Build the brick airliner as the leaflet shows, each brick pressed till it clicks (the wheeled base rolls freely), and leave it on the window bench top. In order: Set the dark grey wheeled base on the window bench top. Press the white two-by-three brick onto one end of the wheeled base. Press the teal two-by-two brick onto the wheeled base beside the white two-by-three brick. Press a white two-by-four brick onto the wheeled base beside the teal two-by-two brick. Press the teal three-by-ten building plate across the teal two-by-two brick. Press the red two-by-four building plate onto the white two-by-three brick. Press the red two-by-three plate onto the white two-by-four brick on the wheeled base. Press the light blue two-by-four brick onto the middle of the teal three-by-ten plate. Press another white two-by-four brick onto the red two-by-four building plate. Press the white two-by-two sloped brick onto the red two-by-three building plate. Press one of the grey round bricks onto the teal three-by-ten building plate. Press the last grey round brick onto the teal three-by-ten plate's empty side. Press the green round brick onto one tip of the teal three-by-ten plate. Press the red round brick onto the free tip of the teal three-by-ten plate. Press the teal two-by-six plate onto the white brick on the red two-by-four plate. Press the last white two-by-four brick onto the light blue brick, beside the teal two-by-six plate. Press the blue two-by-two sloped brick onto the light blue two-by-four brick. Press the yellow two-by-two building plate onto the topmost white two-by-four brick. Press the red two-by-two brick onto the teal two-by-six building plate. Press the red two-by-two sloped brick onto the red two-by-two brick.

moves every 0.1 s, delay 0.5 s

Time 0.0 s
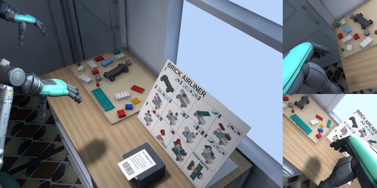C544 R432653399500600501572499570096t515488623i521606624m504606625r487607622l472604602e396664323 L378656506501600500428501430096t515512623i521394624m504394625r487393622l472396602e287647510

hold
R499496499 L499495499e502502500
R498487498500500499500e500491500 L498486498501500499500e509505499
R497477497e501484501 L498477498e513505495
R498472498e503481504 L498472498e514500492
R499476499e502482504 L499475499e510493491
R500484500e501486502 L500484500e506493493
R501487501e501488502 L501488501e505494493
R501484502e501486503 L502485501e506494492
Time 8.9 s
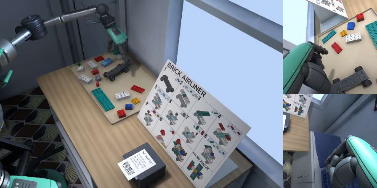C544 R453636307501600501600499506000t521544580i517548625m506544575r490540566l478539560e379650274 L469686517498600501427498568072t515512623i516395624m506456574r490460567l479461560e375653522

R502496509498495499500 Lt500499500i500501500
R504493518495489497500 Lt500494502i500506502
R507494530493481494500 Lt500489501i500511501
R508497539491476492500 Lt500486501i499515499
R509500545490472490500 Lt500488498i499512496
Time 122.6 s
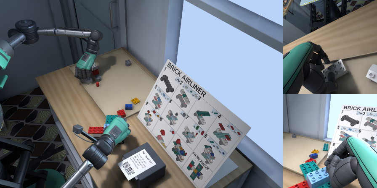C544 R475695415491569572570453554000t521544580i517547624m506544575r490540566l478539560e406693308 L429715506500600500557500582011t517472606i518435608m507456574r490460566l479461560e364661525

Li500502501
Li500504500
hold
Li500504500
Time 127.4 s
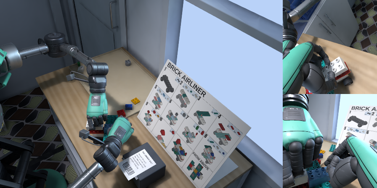C544 R475695415478567571560452564000t521544580i517547624m506544575r490540566l478539560e409694313 L456700416501600499502501600008t518469607i518438608m507455563r490457556l478458551e404664501

L500501500
R500501500
R500501500 L499501499
R500502500 L499501500
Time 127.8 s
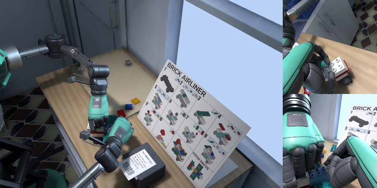C544 R475696415478567571560452564000t521544580i517547624m506544575r490540566l478539560e408694313 L456702415501600499502501600008t518469607i518438608m507455563r490457556l478458551e404664501

L500501501
R500501500 L500501501
R500501500 L500501500
hold
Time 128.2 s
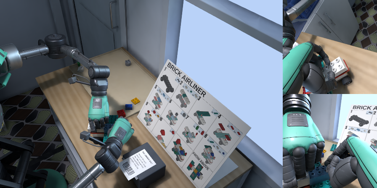C544 R475697415478567571560452564000t521544580i517547624m506544575r490540566l478539560e408695313 L456702415501600499502501600008t518469607i518438608m507455563r490457556l478458551e404664501

hold
R500500500
hold
hold
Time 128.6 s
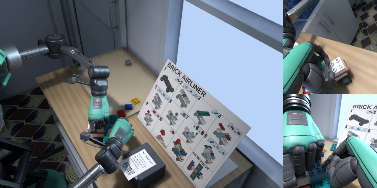C544 R475697415478567571560452564000t521544580i517547624m506544575r490540566l478539560e408695314 L456702415501600499502501600008t518469607i518438608m507455563r490457556l478458551e404664501

R499503500 L500502500
R499505499 L500503500
R500505499 L499505500
R500503499 L499508500
R500503500 L500511500
L500513500
R501503500 L501515500
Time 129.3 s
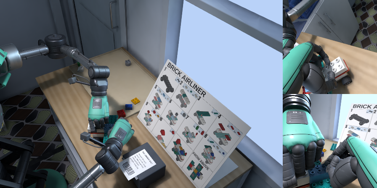C544 R475698415478567571560452564000t521544580i517547624m506544575r490540566l478539560e408695314 L456702415501600499502501600008t518469607i518438608m507455563r490457556l478458551e404664501

R501504500i500499500 L501516500
L500518500
R501505501 L500520500
hold
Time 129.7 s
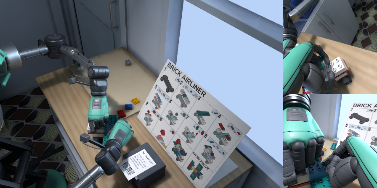C544 R475699415478567571560452564000t521544580i517548625m506544575r490540566l478539560e407696314 L456703415501600499502501600008t518469606i518437607m507455563r490457556l478458551e404665501

L501519500
R502502501 L501510500
R502500501 L501501499
R502496500i500499500 L501500499501500501500
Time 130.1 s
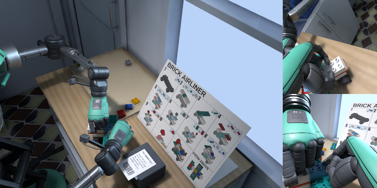C544 R474699415478567571560452564000t521544580i517548625m506544575r490540566l478539560e407696314 L456704416502600499502501600008t518469605i519437606m507455563r490457556l478458551e403666501

R500492500
L499501500
Ri500501500
hold
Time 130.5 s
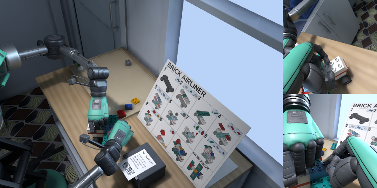C544 R474699415478567571560452564000t521544580i517548625m506544575r490540566l478539560e407696314 L456704416501600499502501600008t518469605i519437606m507455563r490457556l478458551e403666501

R501500500
hold
hold
hold
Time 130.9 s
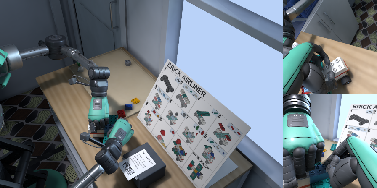C544 R475697415478567571560452564000t521544580i517547624m506544575r490540566l478539560e408695313 L456703415501600500502500600008t518469607i518438608m507455563r490457556l478458551e404665501

L500500500t500495498i500505498
Lt500501500i500501500
L500499500i500499500
L500498500t500502500i500498500
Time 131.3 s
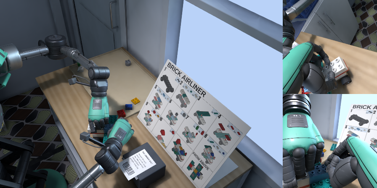C544 R475697415478567571560452564000t521544580i517548624m506544575r490540566l478539560e408695313 L456703415501600500502500600008t518469607i518438608m507455563r490457556l478458551e404665501

L500491500t500502500i500497500
L500483500m500501503r500502502l500501502e502491500
L500480500m500501506r500503504l500501503e502489500
L500483500i499499500m500500507r500502507l501503504
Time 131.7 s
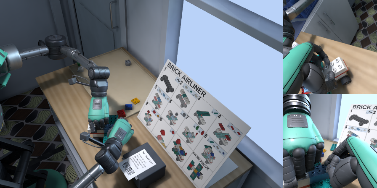C544 R475697415478567571560452564000t521544580i517548624m506544575r490540566l478539560e408695313 L456703415501600500502500600008t517470607i518438608m507455563r490457556l478458551e404665501

L500489500m500500506l501501505
Lm500500506r500500503
Lr500500502l500500503
Lr500500502l501501502
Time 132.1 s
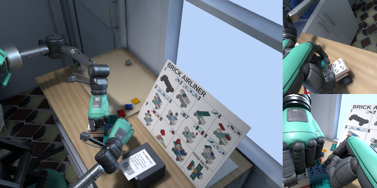C544 R475697415478567571560452564000t521544580i517548624m506544575r490540566l478539560e408695313 L456699415501600500502500600011t517472607i518435608m507455563r490457556l478458551e404664501

Ll500500501
Lt500502504i499496506
Lt500513513i497484515
Lt500525517i498469516r500500501l500500501
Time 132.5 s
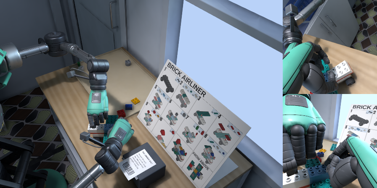C544 R475697415478567571560452564000t521544580i517548624m506544575r490540566l478539560e408695313 L456695415501600500502500600012t518472607i517434608m507456572r490459563l478460557e405661501

Lt499534513i499466509
Lt500527505l501500501
Lt498516500i501490499
Lt498507498
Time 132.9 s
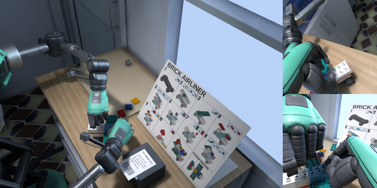C544 R475697415478567571560452564000t521544580i517548624m506544575r490540566l478539560e408695313 L456695415501600500502500600014t518473609i517432611m507456574r490459565l478461558e405661501

hold
R499499500500501500500 L499499501500499500500t499496501i500502501
R498494500499504499500 L497496508500493500500t500490501i500507501
R496491500497509498500 L494493517500486500500t500486501i500512501
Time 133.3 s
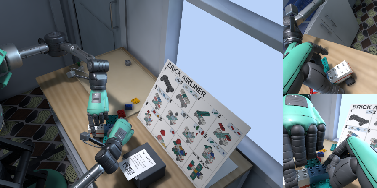C544 R475697415478567571560452564000t521544580i517548624m506544575r490540566l478539560e408695313 L456695415501600500502500600069t517509624i515395624m507456574r490459565l479461559e405661501

R493491501495515497500 L490494528500478500500t500488500i499513500
R490494501495520496500 L487497534500473500500i499511500
R488496501495521495500 L487499536500471500500i500511500
R488497502495521496500 L488500534501472501500t500499498i500512500
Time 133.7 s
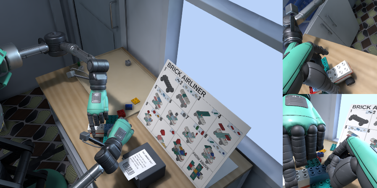C544 R475696415480567571562452563000t521544580i517548624m506544575r490540566l478539560e408695312 L456694417500600500498500600066t515508624i515399625m507456574r490459566l479461559e403661502

R490498502494521496500 L489500533501473501500t500493500i500510500
R491498503493524496500 L488500538501470500500t500487500i500505500
R490498503492528496500 L486500544500465500500t500488500i500503500
R489497503491530497500 L484500547500462500500t500498500i500505500
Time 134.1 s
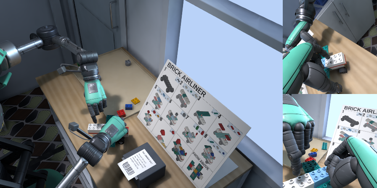C544 R472694415501573568573453549000t521544580i517548624m506544575r490540566l478539560e405690303 L452693430501600500462501593045t515495625i515414626m507456574r490459566l479461559e389659515

R489497502490531498500e508517542 L484500547500462501500t500502500i500501500
R490499502490531499500e513510547 L484500547501462501500t500501500
R490499503490531500500e516506552 L484500547501461501500t500496500
R490501504491529501500e515502552 L485500547501461501500
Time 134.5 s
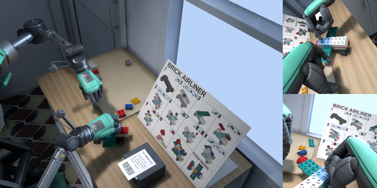C544 R468694416526579556584453527000t521544580i517548624m506544575r490540566l478539560e402699309 L446693446501600500426500567030t515485624i515423626m507456574r490459566l479461559e371657524

R491501504491526502500 L485499548501462500500
R493502503492520502500 L485499548501462500500
R495503502494515502500 L484500547501461501500
R498503501497508501500 L485501547500461501500e486500498
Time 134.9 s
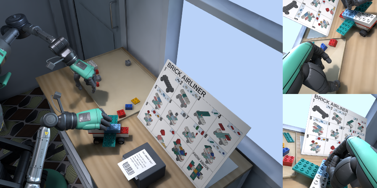C544 R465693416545583533588453499000t521544580i517548624m506544575r490540566l478539560e404704321 L440693463500600500403500525031t515486624i515425626m507456574r490459566l479461559e356654527

R499501500498503501500 L485501547501462501500e489502499
L485502548501462501500
R500500500500500500500 L485504548501461501500
L484508548501461501500
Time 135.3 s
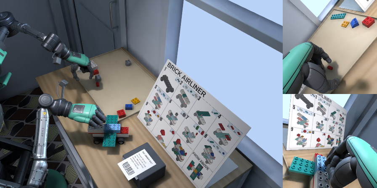C544 R461694416550586506584453474000t521544580i517548624m506544575r490540566l478539560e409704343 L433693486500600500407500463027t515482624i515424626m507456574r490459566l479461559e340651527

L485511547501462501500
L486517544500464501500
L487523540500467501500
L491526528501477501500
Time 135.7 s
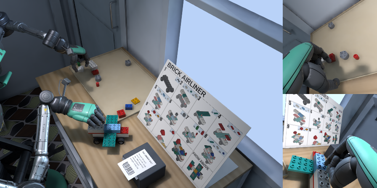C544 R461694416550587504584453472000t521544580i517548624m506544575r490540566l478539560e409703344 L426694506500600500441500419027t515482624i515424626m507456574r490459566l479461559e335651526

L495525515501488501500
R500499500 L498516505500495500500
hold
hold
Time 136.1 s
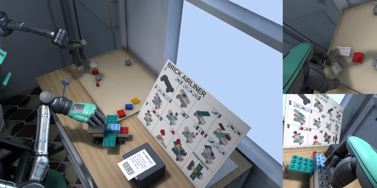C544 R461695416550586504584453472000t521544580i517548624m506544575r490540566l478539560e409703344 L420700525500600500489500401027t515482624i515424626m507456574r490459566l479461559e335651526

hold
L501509500
L502518500
L501521501
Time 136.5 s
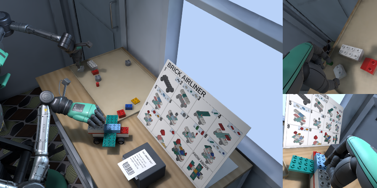C544 R461694416550586504584453472000t521544580i517548624m506544575r490540566l478539560e409703344 L419707529500600500501500400027t515482624i515424626m507456574r490459566l479461559e336651526

L501517500
L500510500
hold
hold
hold
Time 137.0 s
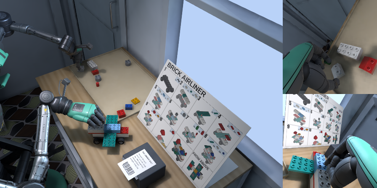C544 R461694416550586504584453472000t521544580i517548624m506544575r490540566l478539560e409703344 L419712529500600500500500400027t515482624i515424626m507456574r490459566l479461559e337651526

hold
Lt500497500i500503500
Lt500495500i500506500
hold
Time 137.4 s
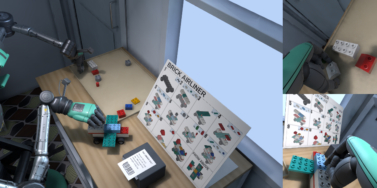C544 R461694416550586504584453472000t521544580i517548624m506544575r490540566l478539560e409703344 L419716529500600500500500400027t515482624i515424626m507456574r490459566l479461559e338651527

Lt500495500i500506500
Lt500496500i500506500
Lt500496500i500506500
Lt500499500i500502500
Lt500494498i501507498
Lt501489497i502512496m500500497r500500497l500500497
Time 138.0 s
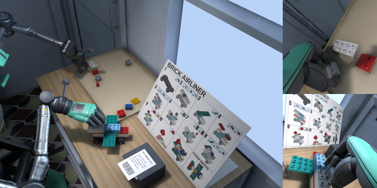C544 R461694416550586504584453472000t521544580i517548624m506544575r490540566l478539560e409703344 L419716529500600500500500400019t515478625i515430626m507456574r490459566l479461559e338651527

Lt501485496i502515495
Li502513496m500500497
Lt501485497m500500497r500500497l501499498
Lm500500497l501499498
Lm500500497r500500497l501499498
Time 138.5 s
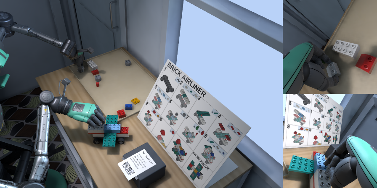C544 R461694416550586504584453472000t521544580i517548624m506544575r490540566l478539560e409703344 L419716529500600500500500400016t515476624i515433626m507456574r490459566l479461559e338651527

Li502513496m500500497r500500497l500500498
hold
L500497499m500500497r500499497l500500498
L500487499
